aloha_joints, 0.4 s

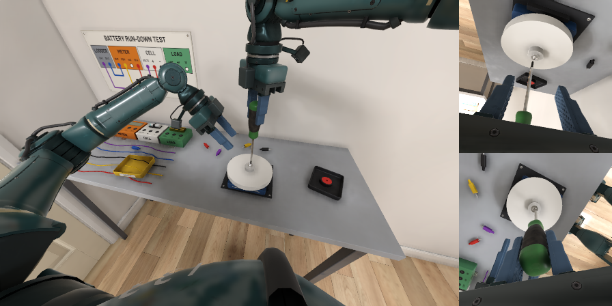R joints 128 -2 -113 64 -45 89 108, 473 44 1061, -1 -1 -100, -78 -63 1, 29. L joints 72 47 -55 103 104 -79 -33, 471 111 982, 6 -65 -76, 100 8 1, 56. Torso joints 306. Base. Camera 112 21 1243, 74 19 -65, 25 -97 0
[1.259, 0.824, -0.963, 1.793, 1.819, -1.374, -0.575, 0.51, 2.230, -0.039, -1.981, 1.111, -0.794, 1.551, 1.887, 0.26, 0.306, 0.000, 0.000, 0.000]

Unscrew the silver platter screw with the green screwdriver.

[1.259, 0.824, -0.963, 1.794, 1.819, -1.374, -0.575, 0.51, 2.307, -0.088, -2.133, 1.092, -0.632, 1.493, 2.794, 0.00, 0.306, 0.000, 0.000, 0.000]
